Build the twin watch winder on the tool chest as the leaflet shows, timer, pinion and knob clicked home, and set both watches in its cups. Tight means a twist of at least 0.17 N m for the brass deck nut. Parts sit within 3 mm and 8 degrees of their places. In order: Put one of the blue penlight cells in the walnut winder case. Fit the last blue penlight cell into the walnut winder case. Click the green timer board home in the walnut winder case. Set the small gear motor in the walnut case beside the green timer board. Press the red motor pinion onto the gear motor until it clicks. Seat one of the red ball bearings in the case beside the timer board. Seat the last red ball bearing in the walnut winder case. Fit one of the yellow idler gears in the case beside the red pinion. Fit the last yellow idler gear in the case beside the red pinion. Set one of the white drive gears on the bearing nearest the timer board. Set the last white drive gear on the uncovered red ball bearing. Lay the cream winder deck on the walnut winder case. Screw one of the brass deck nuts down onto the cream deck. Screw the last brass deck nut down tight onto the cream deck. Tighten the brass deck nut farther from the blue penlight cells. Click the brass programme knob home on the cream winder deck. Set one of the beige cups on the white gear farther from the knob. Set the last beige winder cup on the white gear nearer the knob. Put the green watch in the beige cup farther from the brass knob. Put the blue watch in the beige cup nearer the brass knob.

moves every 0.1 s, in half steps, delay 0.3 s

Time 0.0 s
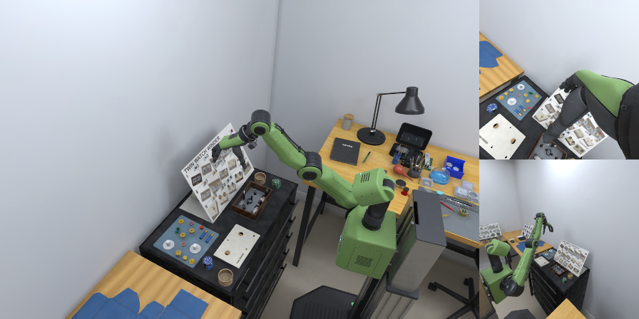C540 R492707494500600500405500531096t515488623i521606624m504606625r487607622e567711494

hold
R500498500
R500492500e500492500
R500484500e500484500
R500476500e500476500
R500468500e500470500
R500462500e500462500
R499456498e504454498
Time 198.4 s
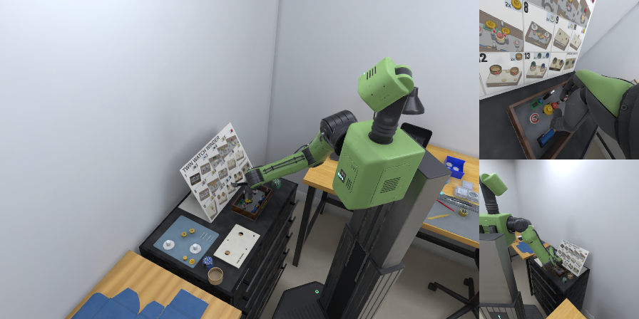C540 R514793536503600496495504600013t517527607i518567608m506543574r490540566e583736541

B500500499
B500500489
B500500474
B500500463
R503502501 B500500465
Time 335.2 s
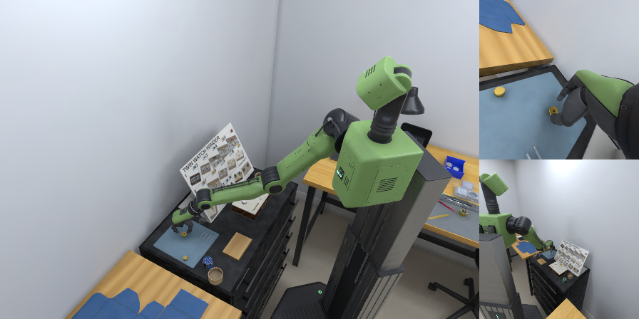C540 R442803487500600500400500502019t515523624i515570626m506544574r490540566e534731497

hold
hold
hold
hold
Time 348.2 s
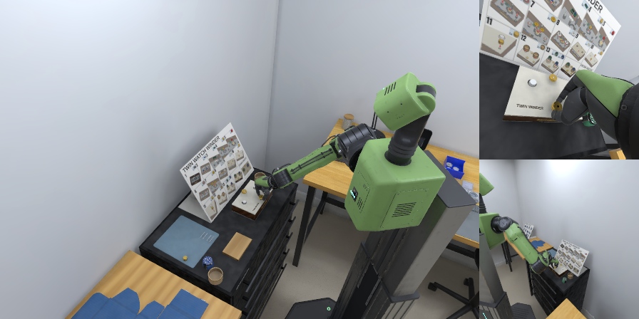C540 R529793533500600502440499580009t515529624i515563626m507545562r490543555e610720537

R499512498
hold
hold
hold
R500498500
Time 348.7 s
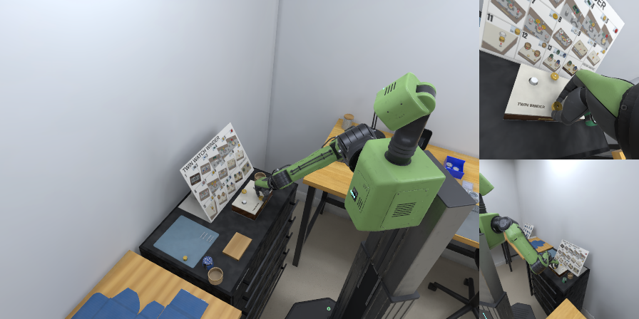C540 R529796533500600501439500579010t515529624i515563626m507545562r490543555e610721536

hold
hold
R501498497i502489497
Rt500500499i500500499m500500502r500499501
Rt500495500i500505500m500500503r500499502
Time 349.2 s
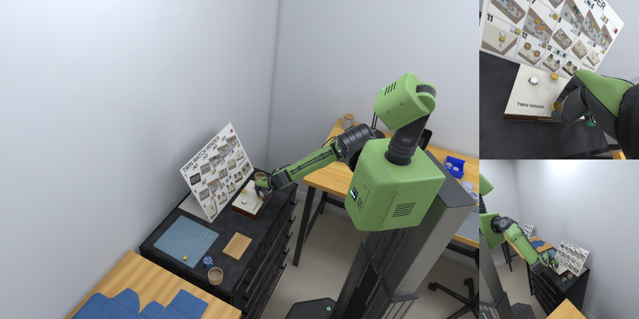C540 R529795533500600501439500579010t515529624i515563626m507545562r490543555e610721536

Rt496496500i504504500r500499503
Rt490499500i509501500m500500502
R500500500t486504500i513496500m500499502r500500502
Rt487507500i512493500
Rt495509500i506492500m500500502r500500502
Rt503511500i498490499
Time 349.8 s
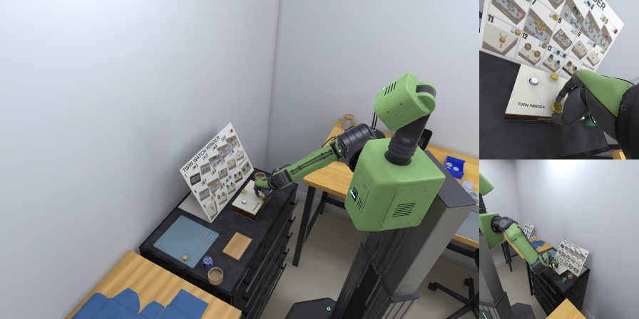C540 R529795532500600501439500579015t508525624i522566626m507545565r490542558e610721536

Rt509512499i493487497
Rt511508500m500500501
Rt511507499i495492497
hold
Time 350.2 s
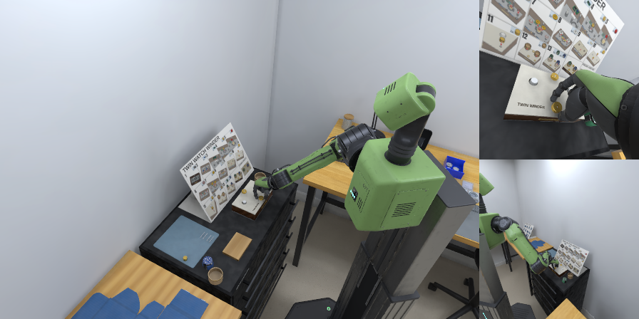C540 R529795533500600501439500579002t500534624i530558626m507544567r490542560e610721536

Rt511508498i494492496r500500501
Rt511508497i494491496
Rt512509497i494491496
Ri494490496
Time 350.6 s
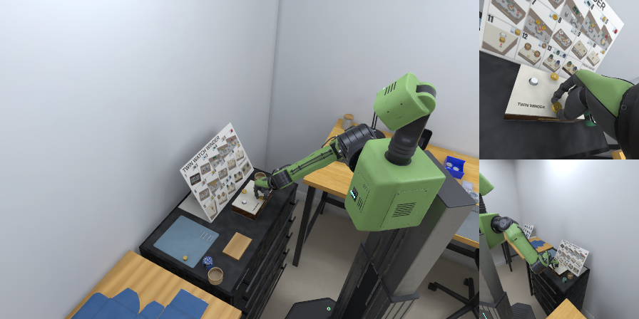C540 R529795533500600501439500579003t504533624i527558626m507544568r490542560e610721536

Rt510512496
Rt509513496i497488496m500500501
Rt503500499i497500499
Rt502497500i498503500
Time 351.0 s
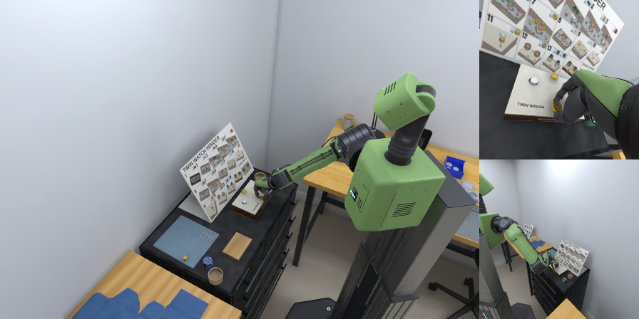C540 R529795533500600501439500579008t511530624i519562626m507544568r490542561e610721536

Rt501495500i499505500
Rt499497500i502503500
Rt493499500i507501500
Rt487503500i512497500
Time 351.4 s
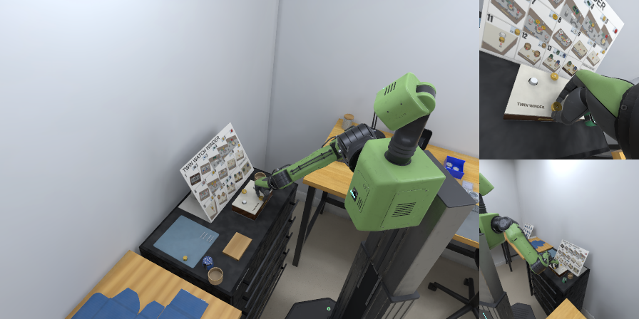C540 R529795533500600501439500579012t514527624i515565626m507544569r490542561e610721536

Rt486507500i513494500
Rt491508499i508492499
Rt500510499i501491498
Rt507511499i495488497
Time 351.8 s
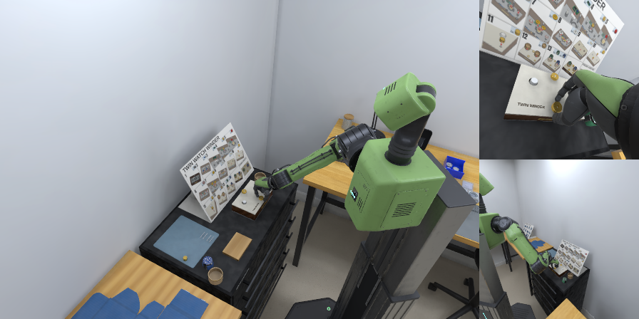C540 R529795533500600501439500579015t508525624i522566626m507544569r490542561e610721536

Rt510512499i493488497
Rt511507500i495491498
Ri495492497
Rt511507498i495492496
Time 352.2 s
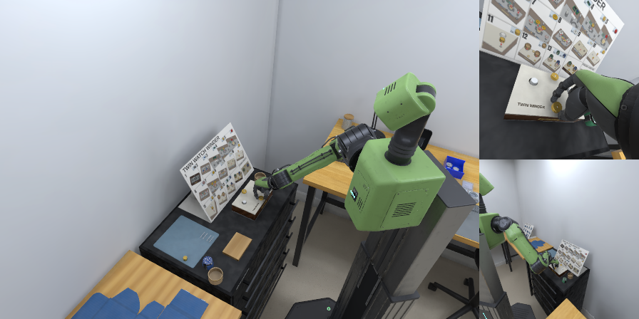C540 R529795533500600501439500579001t501535624i529557625m507544569r490542561e610721536

Rt511508498i494492496
Rt512509497i494491496
Rt512510497i494490496
Rt512511496i495489496
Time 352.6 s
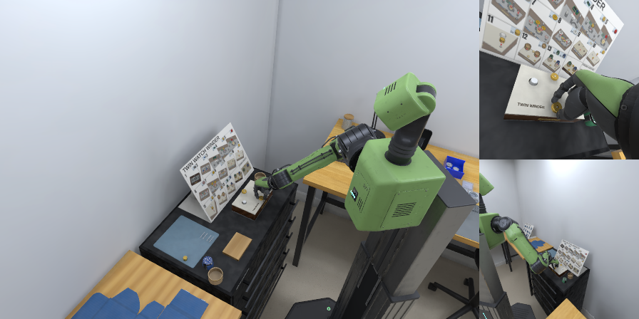C540 R529795533500600501439499579003t504533624i526558626m507544569r490542561e610721536

Ri496488496
Rt509513496
Rt503499500i498501500
Rt501496500i499504500
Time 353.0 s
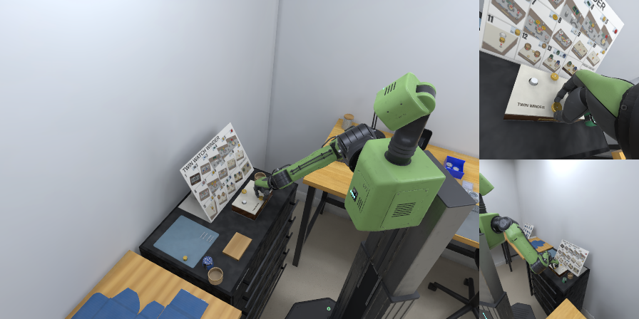C540 R529795533500600501439500579008t510530624i519562626m507544569r490542561e610721536

Rt499496500i500504500
Rt495497500i505502500
Rt489501500i510499500
Rt485505500i513495500
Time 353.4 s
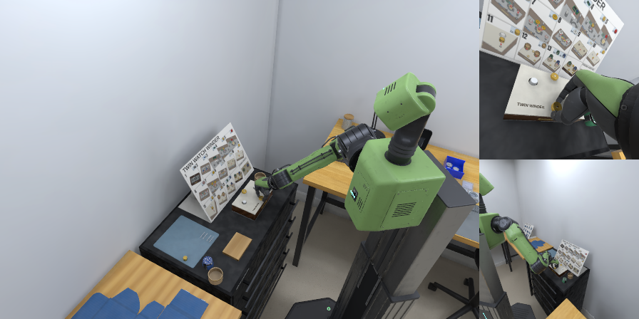C540 R529795533500600501439499579013t515527624i515565626m507544569r490542561e610721536

Rt488507499i511494499
Rt496509499i504492499
Rt505511499i497489498
Rt510513499i493487497
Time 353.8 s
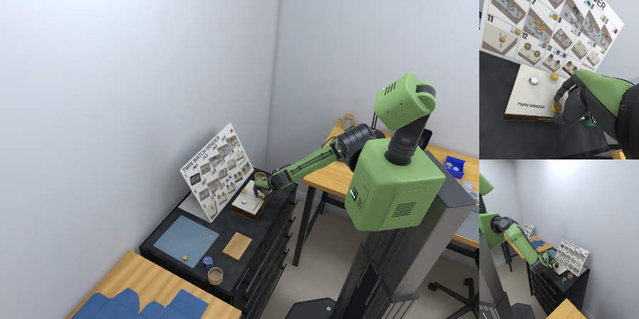C540 R529795533500600501439500579011t502527625i527564626m507544569r490542561e610721536

Rt511508500i494491498
Ri495492497
Rt511507499i495492497
Rt511508498i495491496
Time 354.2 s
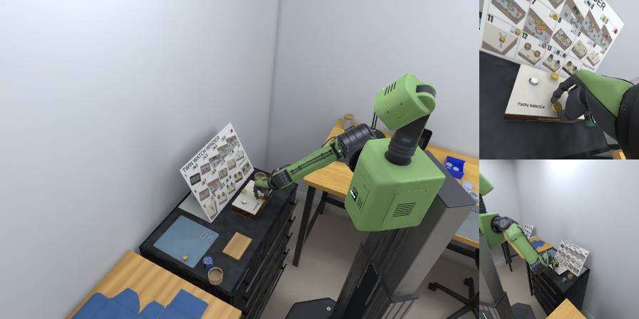C540 R529795533500600501439500579000t501535624i528556626m507544569r490542561e610721536

Rt511508497i494491496
Rt512509497i494490496
Rt512510496
Ri496489496
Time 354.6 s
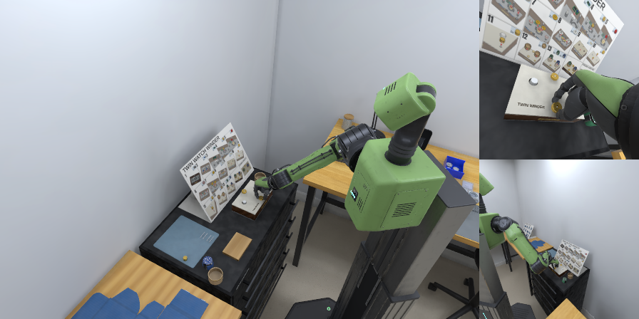C540 R529795533500600501439500579004t504533624i525559626m507544569r490542561e610721536

Rt509513496i497488496
Rt503500500i496501500
Rt501497500i498503500
Rt501495500i500505500
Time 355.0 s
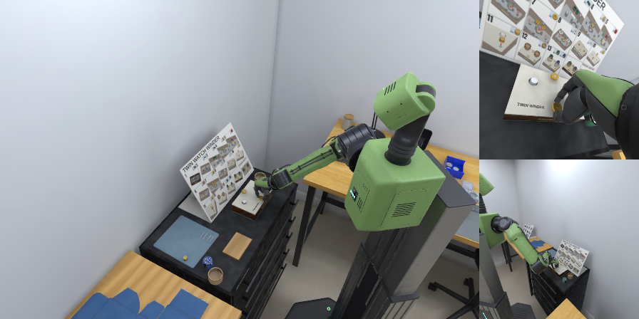C540 R529795533500600501439500579009t512529624i518562626m507544569r490542561e610721536

Rt498497499i503503499
Rt492500500i508501500
Rt487504500i513496500
Rt486507500i513493500
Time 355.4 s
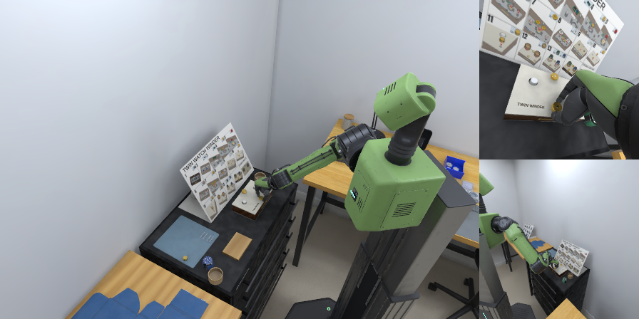C540 R529795533500600501439500579013t514526624i515565626m507544569r490542561e610721536

Rt492508499i507492499
Rt501510499i499491498
Rt509512499i494488497
Rt510512499i493488497
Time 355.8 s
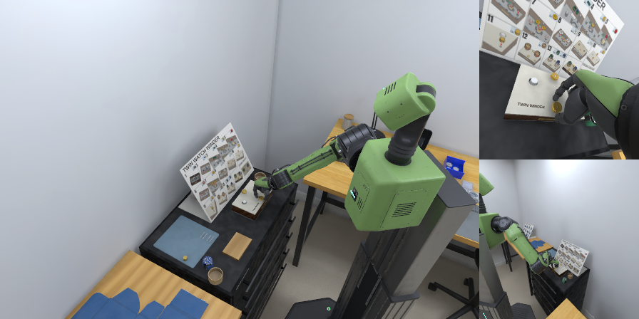C540 R529795533500600501439500579011t502528624i528563626m507544569r490542561e610721536

Rt511507500i495491498
Rt511507499i495492497
Ri495492496
Rt511508498i494492496
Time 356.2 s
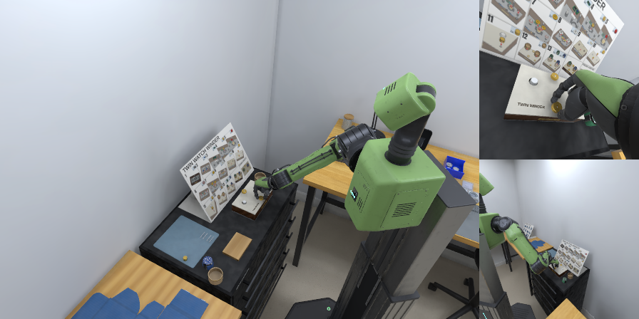C540 R529795532500600501439500579000t502535624i527557626m507544569r490542561e610721536

Rt512509497i494491496
Rt512510496i494490496
Rt511511496i495489496
Rt510512496i496488496
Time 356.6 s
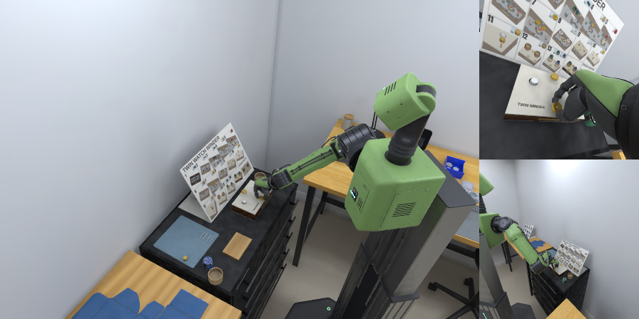C540 R528795533500600501439500579005t506532624i524560626m507544569r490542561e610721536

hold
Rt502498500i498502500
Rt500495500i499505500
Rt498495500i501504500
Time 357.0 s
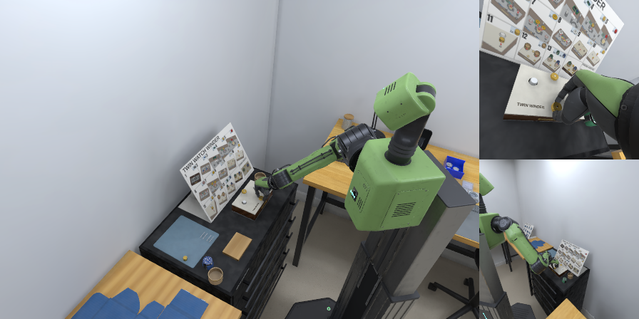C540 R529795533500600501439500579009t514529624i516562626m507544569r490542561e610721536

Rt494498500i506502500
Rt488502500i511498500
Rt486507500i513494500
Rt490508500i510493500
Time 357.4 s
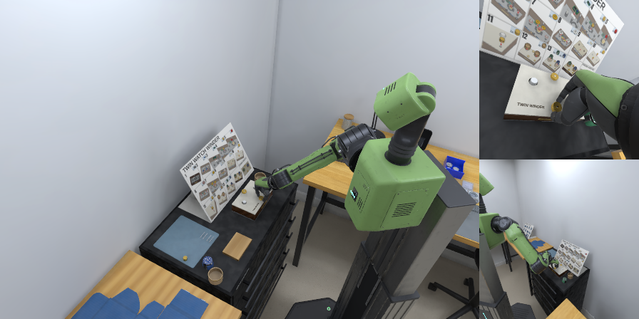C540 R529795533500600501439500579015t515525624i515566626m507544569r490542561e610721536

Rt498509500i503492499
Rt506511499i496489497
Rt510512498i493487496
Rt511507499i494491497
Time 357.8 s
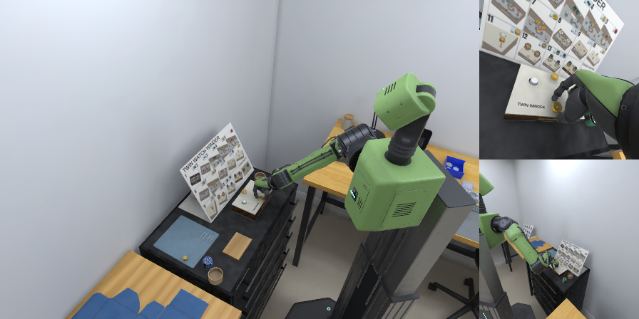C540 R529795533500600501439500579006t499531624i530561626m507544569r490542561e610721536

R500500500
Rt511507499i495492497
Rt511508498i495492496
Rt512509497i494491496
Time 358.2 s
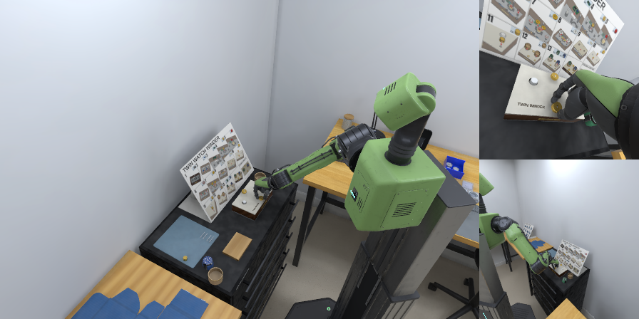C540 R529795533500600501439500579001t502535624i528557626m507544569r490542561e610721536

Rt512509497i494491496
Rt511510496i494489496
Rt510512496
Rt508513496i497488496
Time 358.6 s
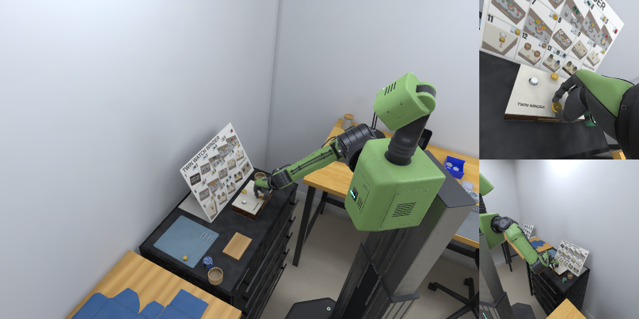C540 R529795533500600501439500579006t507531624i523560626m507544569r490542561e610721536

Rt503500500i498501500
Rt501496500i499504500
Rt500496500i500505500
Rt496497500i503503500
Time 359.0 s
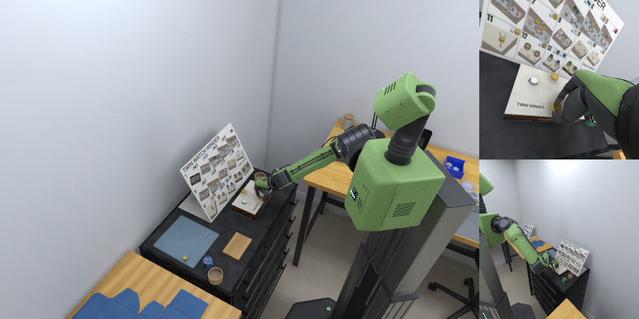C540 R529795533500600501439500579009t515529624i516562626m507544569r490542561e610721536

Rt490501500i509500500
Rt486505500i513495500
Rt487507500i512493500
Rt494508499i505492499
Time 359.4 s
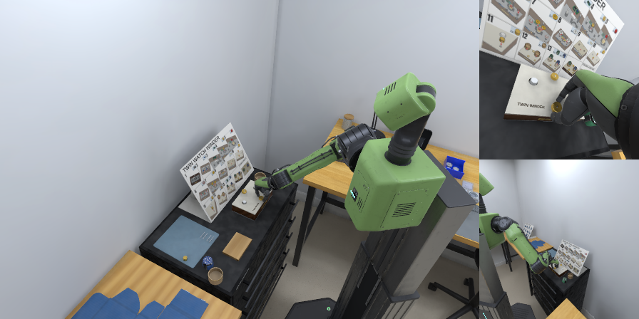C540 R529795533500600501439500579015t514525624i516567626m507544569r490542561e610721536

Rt503510499i498490498
Rt510512499i494487497
Rt511508499i494490497
Rt511507499
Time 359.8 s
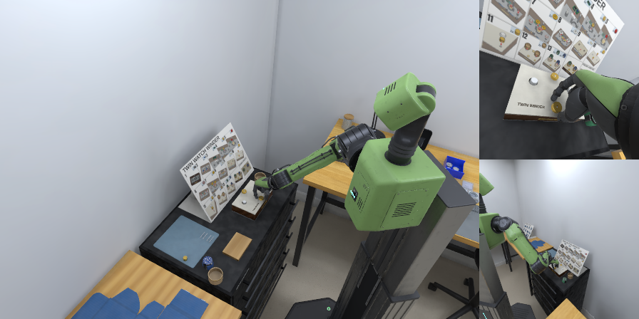C540 R529795533500600501439500579006t499531624i530560626m507544569r490542561e610721536

Ri495492497
Rt511508498i495492496
Rt511508498i494491496
Rt512509497i494491496
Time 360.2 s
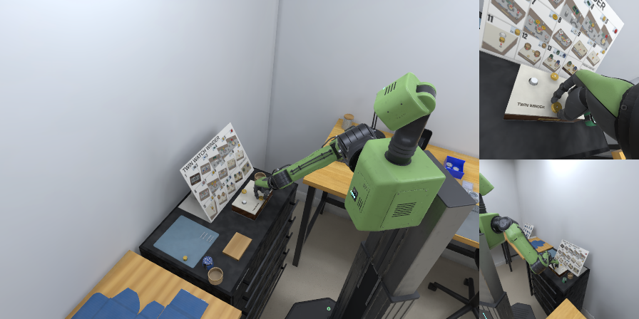C540 R529795533500600501439500579002t503534624i527557626m507544569r490542561e610721536

Rt512510497i494490496
Rt511511496i495489496
Ri496488496
Rt504500500i497500500
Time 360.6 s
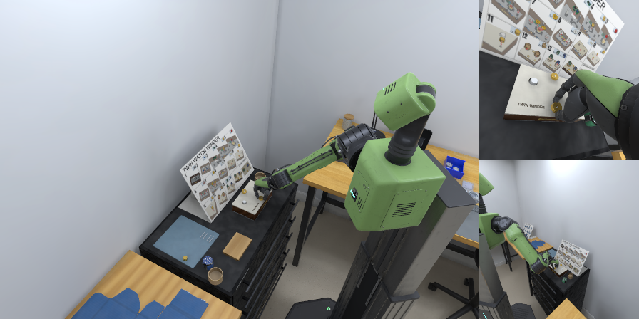C540 R529795533500600501439500579007t508531624i522561626m507544569r490542561e610721536

Rt502498500i499503500
Rt501496500i500505500
Rt499497499i502503499
Rt493499500i507501500
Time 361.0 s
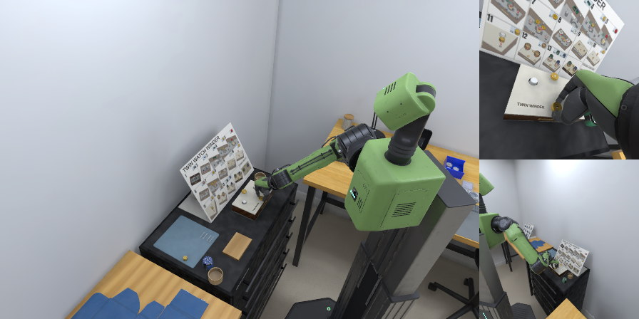C540 R529795533500600501439500579010t514528624i515563626m507544569r490542561e610721536

Rt487503500i511497500
Rt486506500i513494500
Rt491508500i508492500
Rt500509500i501491499
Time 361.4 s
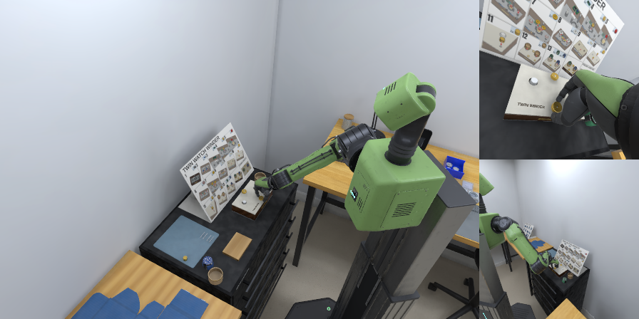C540 R529795533500600501439500579015t510525624i520567626m507544569r490542561e610721536

Rt507512499i494488497
Rt510512498i493487496
Rt511507499i495491497
hold
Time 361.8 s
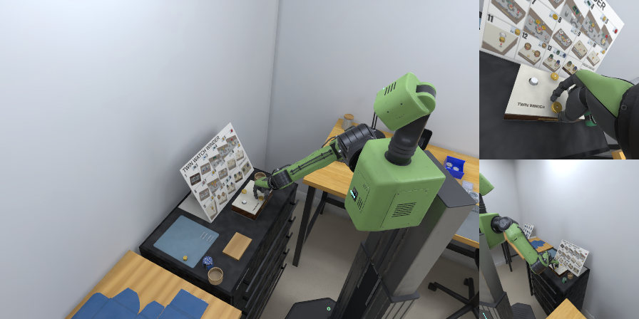C540 R529795533500600501439500579004t500533624i530559626m507544569r490542561e610721536

Rt511507498i495492496
Rt511508498i494492496
Rt511509497i493491496
Rt512510497i494490496
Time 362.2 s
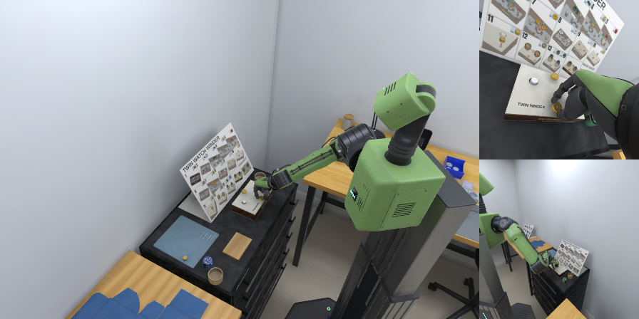C540 R529795533500600501439500579002t504533624i527557626m507544569r490542561e610721536

Rt511511496i495489496
Rt510512496i496489496
hold
Rt502499500i498502500
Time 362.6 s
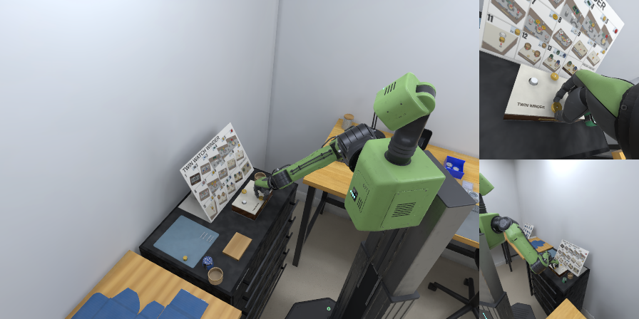C540 R529795533500600501439500579008t510530624i520561626m507544569r490542561e610721536

Rt500496500i499505500
Rt499496500i500505500
Rt495497500i504502500
Rt489501500i510499500
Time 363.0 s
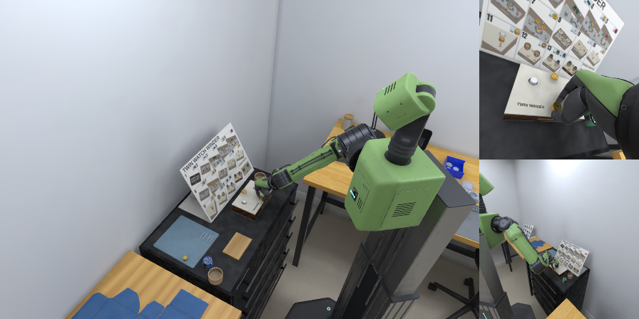C540 R529795533500600501439500579010t515529624i516563626m507544569r490542561e610721536

Rt486505500i513494500
Rt488507500i511493500
Rt496509499i504492499
Rt505511499i497490498
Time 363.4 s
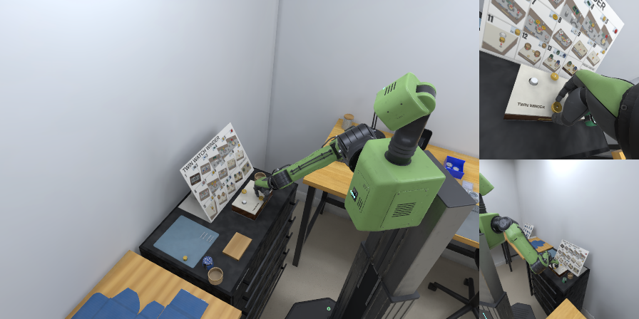C540 R529795533500600501439500579016t510525624i520567626m507544569r490542561e610721536

Rt510513498i493487496
Rt511508499i494491497
hold
Rt511507499
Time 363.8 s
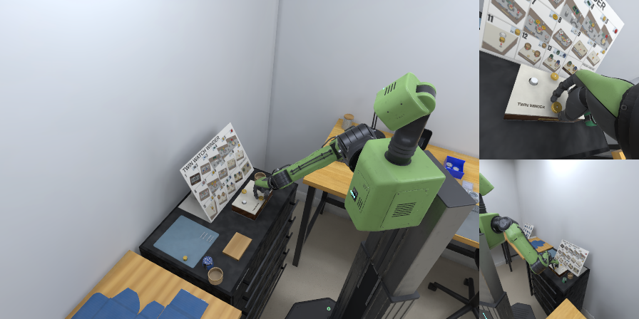C540 R529795533500600501439500579001t501534624i529557625m507544569r490542561e610721536

Rt511508498i495491496
Rt512508497i495491496
Rt512509497i494491496
Rt512510497i495490496
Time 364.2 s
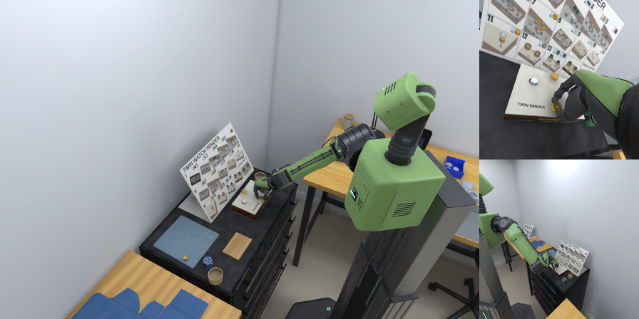C540 R529795533500600501439500579002t503534624i526558626m507544569r490542561e610721536

Ri495489496
Rt510513496
Rt504499500i497501500
Rt502497500i498503500
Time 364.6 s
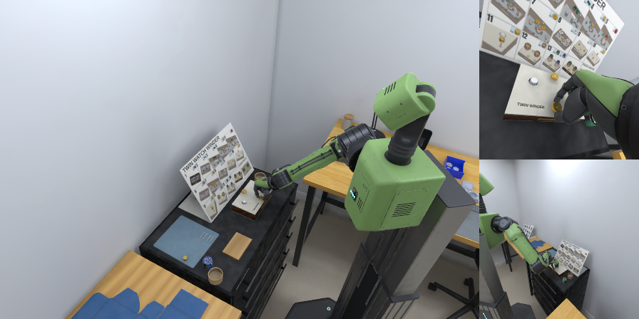C540 R529795533500600501439500579008t510530624i520562626m507544569r490542561e610721536

Rt500495500i499504500
Rt497497500i502503500
Rt492500500i508500500
Rt487504500i513496500
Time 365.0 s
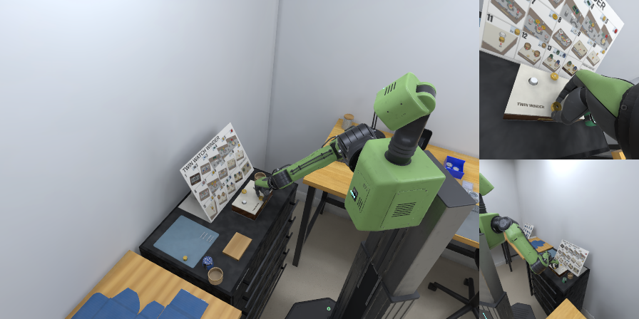C540 R529795533500600501439500579012t514528624i516564626m507544569r490542561e610721536

Rt487507500i513493500
Rt493508499i507493499
Rt501510499i499491498
Rt508512499i494488497
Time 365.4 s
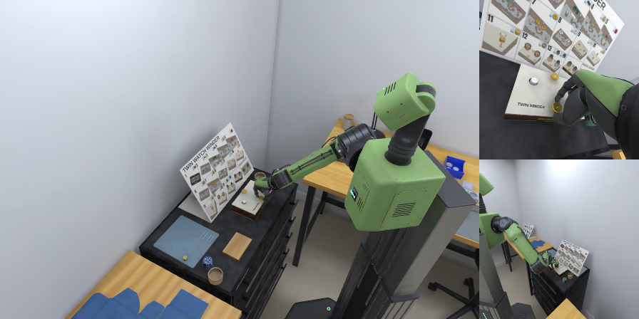C540 R529795533500600501439500579012t504527625i526564626m507544569r490542561e610721536

Rt510512499i493488497
Rt511507499i495492497
Ri495492497
Rt511507498i495492496
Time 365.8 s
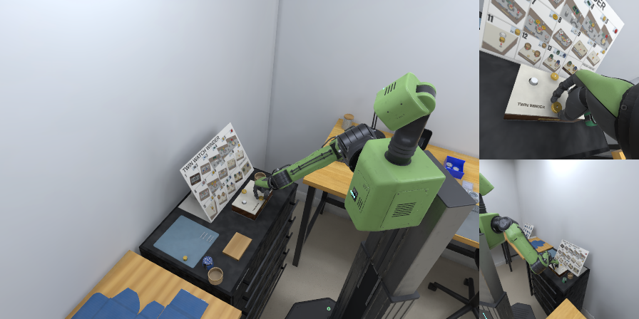C540 R529795533500600501439500579000t502535624i528556625m507544569r490542561e610721536

Rt511508497i494491496
Rt511509497i494491496
Rt512510497i495490496
Ri496489496
